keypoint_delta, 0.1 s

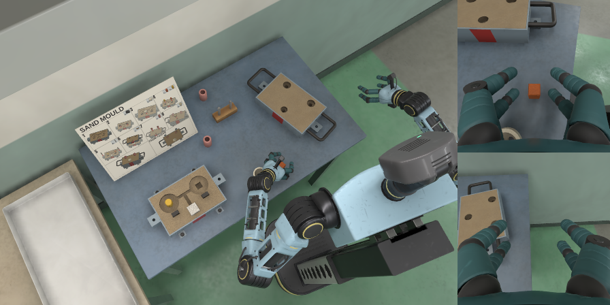R 569 1241 739, -40 61 68, 86 0 51, 75, tips 19 -46 131, 19 46 131, -19 46 131, -19 -46 131. L 223 1379 466, 50 63 59, 76 1 -65, 46, tips 19 31 131, 19 -31 131, -19 -31 131, -19 31 131. Base. Camera 2324, 0 94 35, 100 0 0

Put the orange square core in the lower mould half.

R500500500496500498504500502t500499500i500500500m500500499r500500500 L505503503505500494500500502t500500500i500500500m500500500r500500500 B500500500
